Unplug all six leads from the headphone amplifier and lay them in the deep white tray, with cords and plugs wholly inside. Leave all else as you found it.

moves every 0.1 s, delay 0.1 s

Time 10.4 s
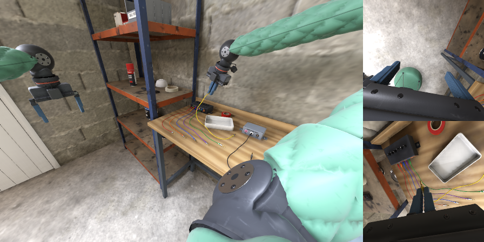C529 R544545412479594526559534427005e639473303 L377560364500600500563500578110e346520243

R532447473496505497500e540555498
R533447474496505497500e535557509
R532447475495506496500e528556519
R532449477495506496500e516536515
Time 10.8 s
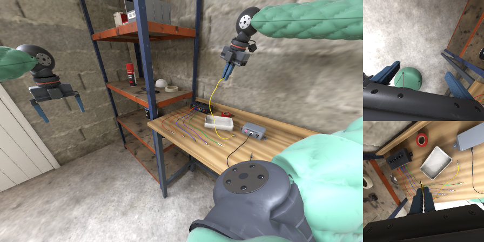C529 R557523401484596523555527421005e654496302 L377559364500600500563500577110e345520243

R531453480496505497500e504508499
R530454483496505497500e496487489
R528455487496506497500e492481490
R525460492495506497500
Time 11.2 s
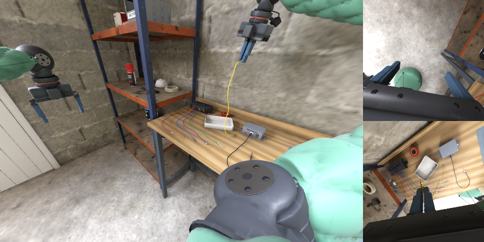C529 R570504395490598518549521415005e655496298 L377559364500600500563500578110e345520243

R522465498495506497500 L501499500
R518469502496505498500
R513472506496505498500
R508475510496506498500
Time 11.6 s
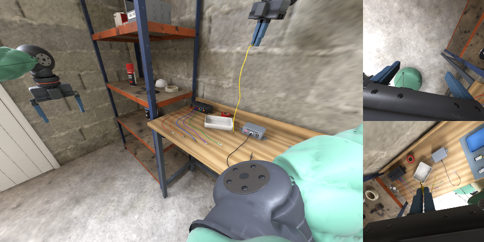C529 R577491395494599512543513411005e650487296 L377560365500600500563500578110e346520243

R504479514496506497500
R502482517496505498500
R500487519496505498500
R499490521496505498500
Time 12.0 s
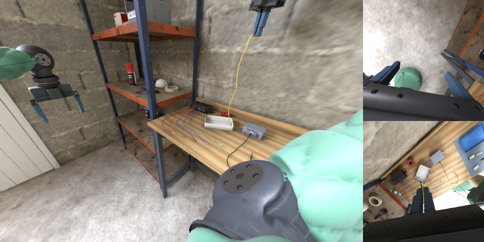C529 R578484403498600505536506407005e643478302 L377560364500600500563500578110e346520243

R499492520497505498500
R500494520497504499500
R502497517498503500500
R504499515499502500500
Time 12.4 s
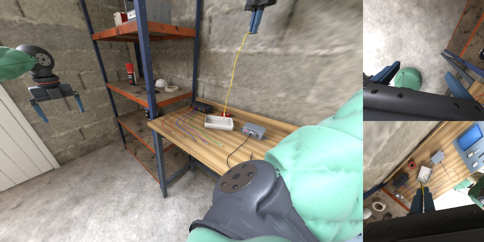C529 R578482412500600501530501405005e638474309 L377560364500600500563500578110e346520242

R505499513
R504500511
R503501507
R502500504
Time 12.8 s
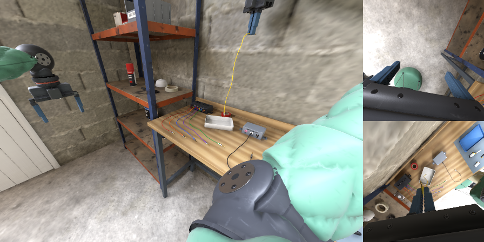C529 R580483417500600500529500404006e636474313 L377559364500600500563500578110e346520242

hold
R501498499
hold
hold
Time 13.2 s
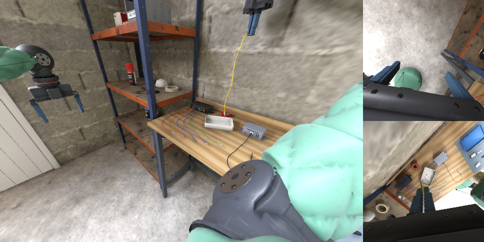C529 R580483418500600500529500404006e636474313 L377559364500600500563500578110e346520242

hold
hold
hold
R500498497
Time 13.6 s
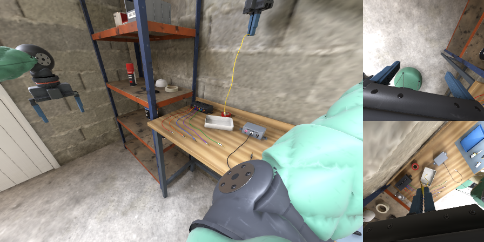C529 R580483418500600500529500404006e636474313 L377559364500600500563500578110e346520242

hold
hold
hold
R501503499500498499500
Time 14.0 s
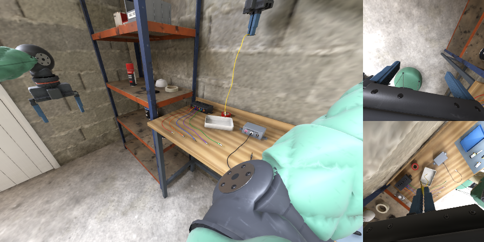C529 R580483418500600500529501404006e636474313 L377559364500600500563500578110e346520242

R501508499500495498500
R500512500501491497500
R499514501501489497500
R498513504501489498500
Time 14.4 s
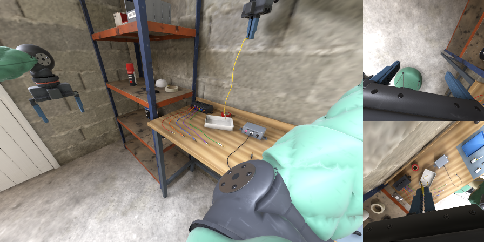C529 R580488419503600501540500408006e638477315 L377559364500600500563500578110e346520242

R495510508500489499500
R491505514500488499500
R487502519500488500500
R484501522500488500500
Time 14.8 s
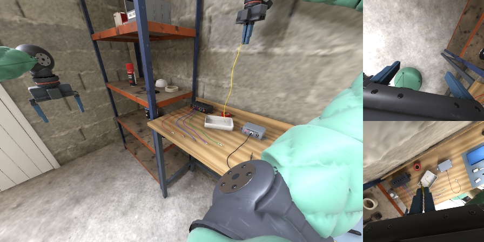C529 R577491425504600502555499416006e637480322 L377559364500600500563500578110e345520242

R482502523500487499500e479491526
R480507521501485497500e475482518
R479511516503484494500e480488517
R480522510505482491500e491501518
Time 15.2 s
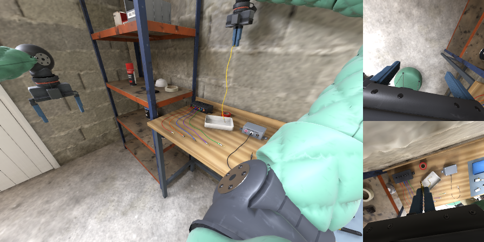C529 R569495434509600504571497430006e630475329 L377559364500600500563500578110e346520242

R482532506507480490500e499509515
R483541502509477489500e506514510
R484544498511475490500e512519506
R484546496511470492500e519528505
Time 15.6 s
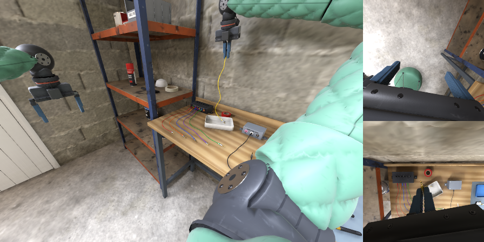C529 R561512436520596521589491456006e634481330 L377560364500600500563500578110e346520242

R487544494509468495500e523535503
R490544494506464498500e526543503
R491542495503461501500e527548503
R492538497499460503500e524548505
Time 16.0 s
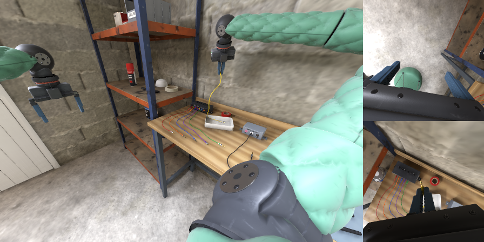C529 R556530435508592538599490504006e645497329 L377559364500600500563500578110e346520242

R493534497497462503500
R495520498498476502500
R498506498
hold
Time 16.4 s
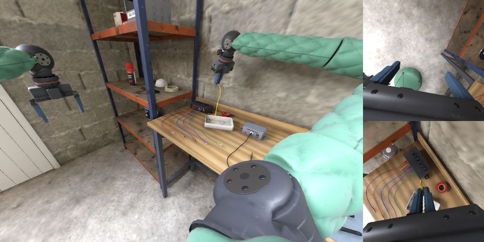C529 R554541434491593536591493540006e650509329 L377559364500600500563500578110e345520242

R500497497500500500500
hold
hold
hold
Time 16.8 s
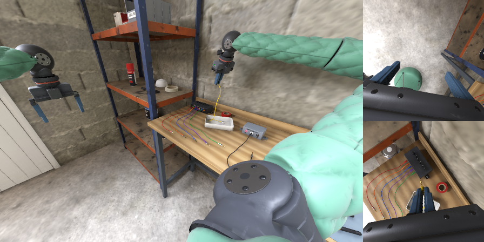C529 R554541434491593535591493540006e651509329 L377559364500600500563500577110e346520242

hold
hold
R500498499
hold
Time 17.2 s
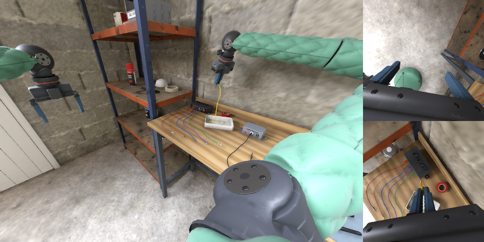C529 R554540434491593535591493540006e651509329 L377559364500600500563500578110e346520242

hold
hold
hold
hold
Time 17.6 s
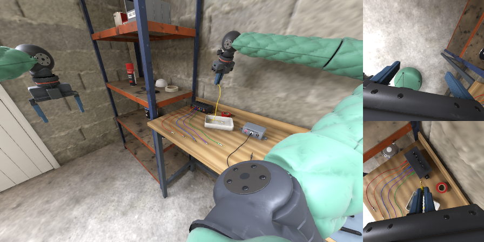C529 R554541434491593535591494540006e651509329 L377559364500600500563500578110e346520242

hold
hold
hold
hold
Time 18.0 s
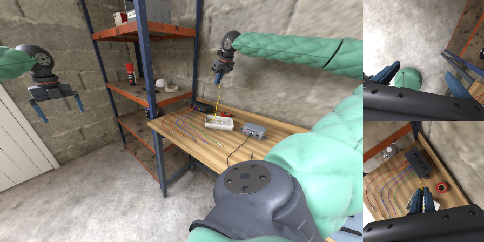C529 R554541434491593535591494540006e651509329 L377559364500600500563500578110e346520242

hold
hold
hold
hold
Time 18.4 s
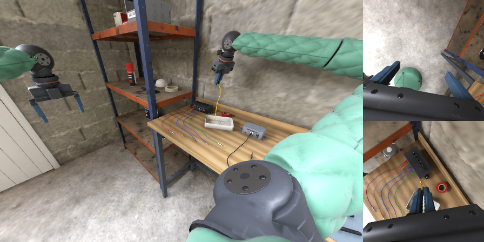C529 R554541434491593535591493540006e651509329 L377559364500600500563500578110e346520242

R499505499498492500500
R497513500496483500500
R494522500494473498500
R493526497492467496500
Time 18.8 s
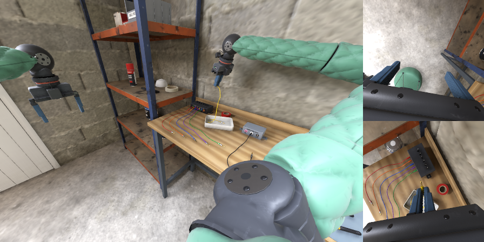C529 R553546435485595528580495560006e651514332 L377559364500600500563500578110e346520242

R492528489489463492500
R493528480487461488500
R493526470488460484500
R494525463489460482500
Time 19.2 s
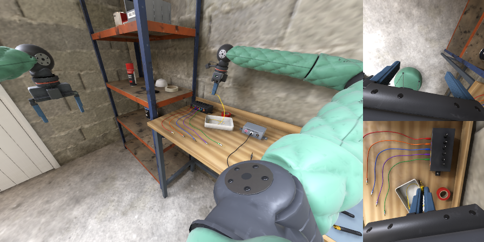C529 R550559427492600503535500594006e648519341 L377560364500600500563500578110e345520242

R495525461493462485500
R496527461497462490500
R498530466499465500500
R499531473499468508500
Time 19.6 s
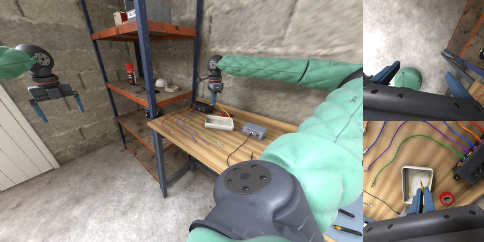C529 R548571412506600498481503598006e649519340 L377559364500600500563500578110e346520242

R500530481497470513500
R499529488496469513500e510519493
R499526495497467508500e503519505
R499524500500465502500e497514513
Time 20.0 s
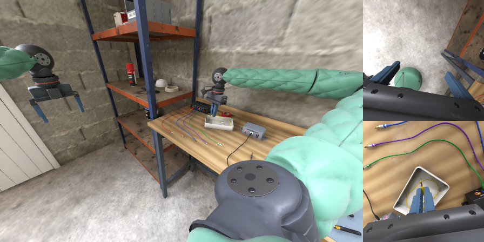C529 R547584407492599492439501580006e653525336 L377559364500600500563500578110e345520242

R499520504504465496500e493509518
R500516505508467493500e492507517
R500512504509472493500
R500508503508479494500
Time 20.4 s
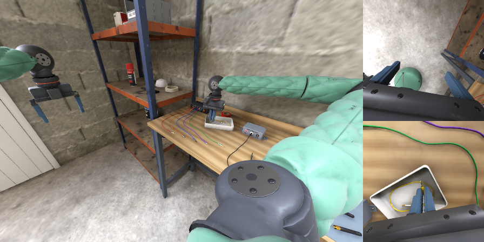C529 R547592409502600499410502543006e651528340 L377560364500600500563500578110e346520242

R500502502505489497500
R500499501502496499500
R500498499
hold
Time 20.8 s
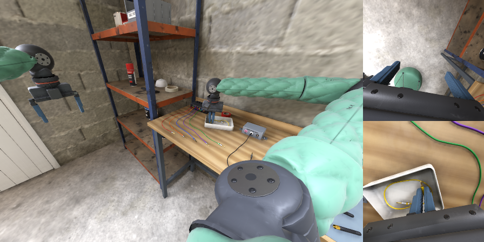C529 R547593410505600504406504534006e651528340 L377560364500600500563500578110e346520242

R500498499500500500511
hold
hold
hold
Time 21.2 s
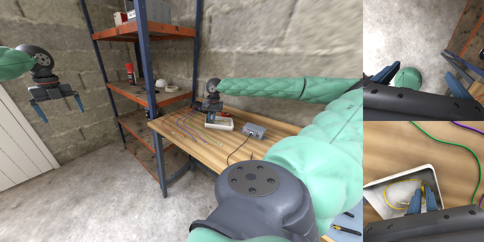C529 R547593411505600504406504534017e651528340 L377560364500600500563500578110e346520242

R500497498501501500500
R500491498500507499500
R500483499499514499500
R500478500498526498500
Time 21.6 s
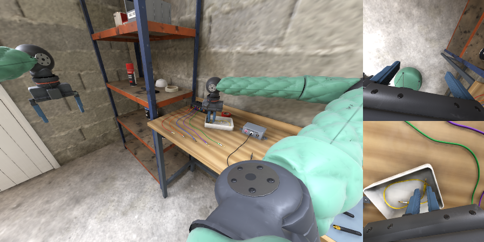C529 R547590410506600503410505543017e650527341 L377560364500600500563500578110e345520242

R500476501497537497496
R499477505496546497500e488502520
R497478509495552497500e486504523
R496483513494553498500e485503523
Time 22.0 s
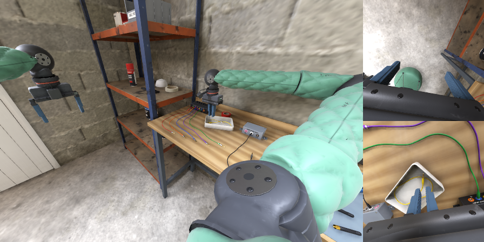C529 R547581413509599492453511588013e647526346 L377560364500600500563500578110e346520242

R495487516494552499500e487503520
R495489519494554500500e489503517
R494492520494553501500
R494495521495553503500
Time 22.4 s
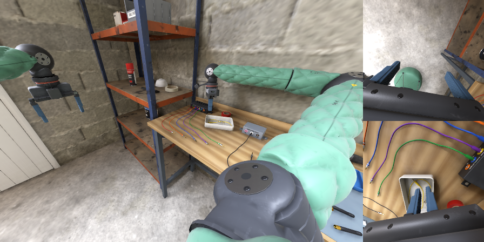C529 R544577421498598480527520594013e644526351 L377559364500600500563500578110e346520242

R494496522496554504500
R495497521496553505500
R494499521497553505500
R494501522499554506500
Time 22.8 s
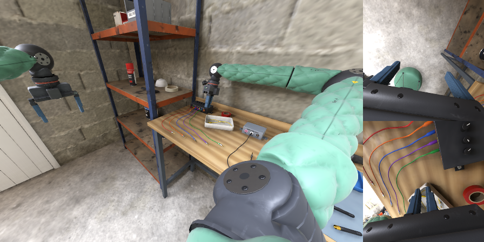C529 R542577431476596484583529547013e644522349 L377559364500600500563500578110e345520242

R494502522500554506500e503491492
R494503522501554507500
R494506520502552507500
R495510518503549506500
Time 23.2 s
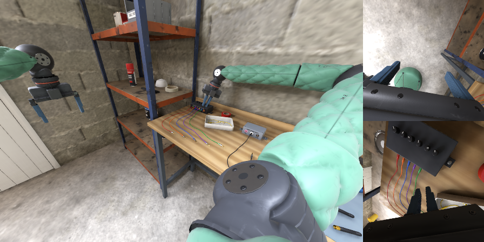C529 R539579440464593508590537477013e645516343 L377560364500600500563500578110e345520242

R495512516504544504500
R495514512504532503500
R496514508503521502500
R499509504502511501500
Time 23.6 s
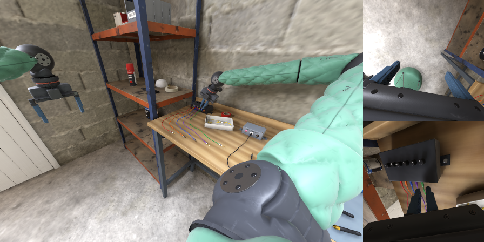C529 R537586446469591528567542438013e642508343 L377560364500600500563500578110e346520242

hold
hold
hold
hold
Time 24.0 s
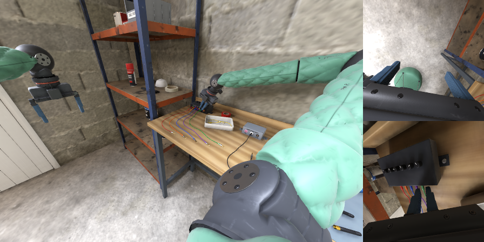C529 R537586447470591530565543437013e642507343 L377560364500600500563500578110e345520242

hold
hold
R500498500
hold
hold
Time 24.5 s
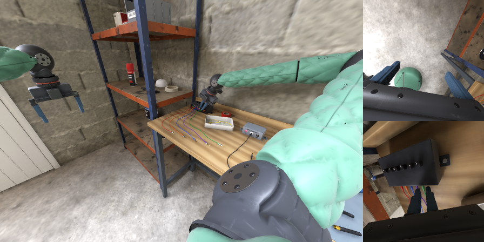C529 R537587447470591530565542437013e642507343 L377560364500600500563500578110e346520242

hold
R498505500
R496511502499500500500
R495512502
R496509502
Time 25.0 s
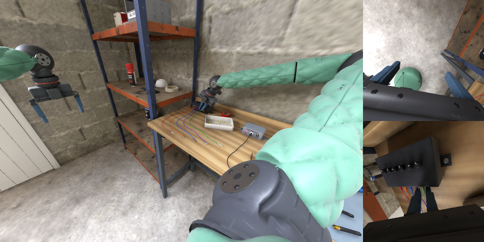C529 R536590448470591529565542436013e641509346 L377560364500600500563500578110e346520242

R498505501
R499501500500500500487
hold
hold
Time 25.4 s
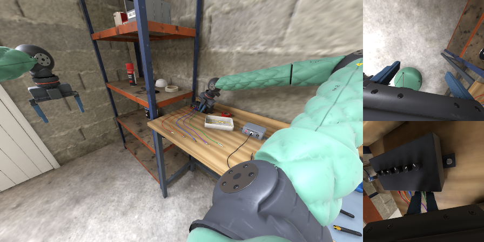C529 R535592449470591529565542436006e640510347 L377560364500600500563500578110e345520242

hold
R500499497
R497499495
R492498490
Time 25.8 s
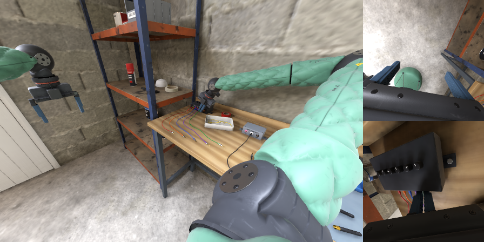C529 R535592448470591529565542437005e640509347 L377560364500600500563500578110e345520242

R486498484
R482497479
R484492476
R487484473
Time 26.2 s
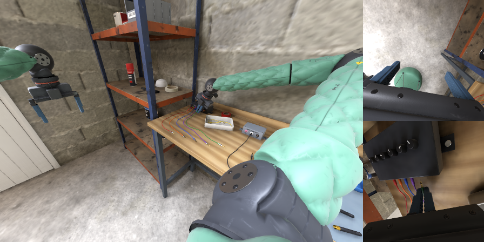C529 R528591441470591529565542436005e640508347 L377560364500600500563500578110e346520242

R494473469500499500500
R499462465
R505452462499498499500
R509446459498496499500
